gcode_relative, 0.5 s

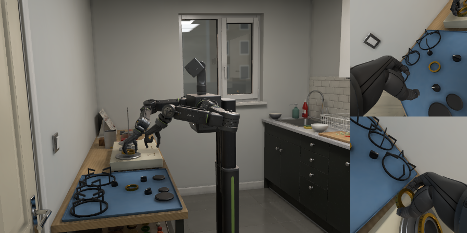R 528 7 136, 1 0 -100, 97 25 1, 47, tips 13 8 104, 18 67 105, 3 68 105, -11 63 102, -23 63 92. L 421 400 260, -1 0 -100, -97 25 0, 26, tips 13 -13 104, 12 -66 105, 5 -37 63, -8 -34 56, -18 -33 50. Base. Camera 542 1877 609, -16 -98 -14, -99 17 -3

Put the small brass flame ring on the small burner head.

T1 G91 G1 X5.0 Y-113.1 Z8.6 A0.0 B0.0 C0.0 S31.6
T2 G91 G1 X0.0 Y0.0 Z0.0 A0.0 B0.0 C0.0 S25.8
